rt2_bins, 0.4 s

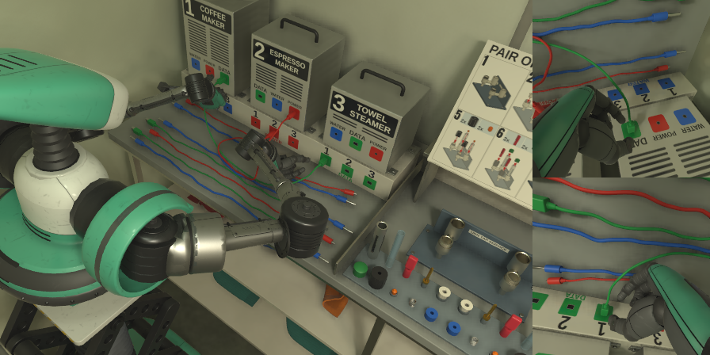R 610 -172 68, 89 -40 -19, -12 20 -97, 14, tips 15 27 124, 15 68 125, 6 44 74, -10 40 66, -21 39 59. L 635 195 168, 87 50 -3, -1 8 100, 13, tips 15 -28 124, 15 -67 125, 7 -44 73, -10 -40 66, -21 -40 59. Base. Camera -243 -651 983, 58 41 -71, 61 -79 4

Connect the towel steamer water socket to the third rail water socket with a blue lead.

0 115 119 146 160 107 86 220 128 128 128 128 128 128 128 128 128 128 128 128 128 128 128 100 136 137 93 103 165 222 128 128 128 128 128 128 128 128 128 128 128 128 128 129 129 128 128 128
